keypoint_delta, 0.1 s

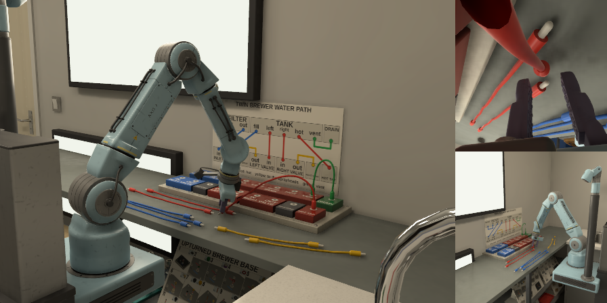R -11 434 1330, -19 95 25, 9 27 -96, 27. Base. Camera 474, 0 19 98, 100 -2 0

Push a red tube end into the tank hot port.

R506510503501500500501500500 B500500500
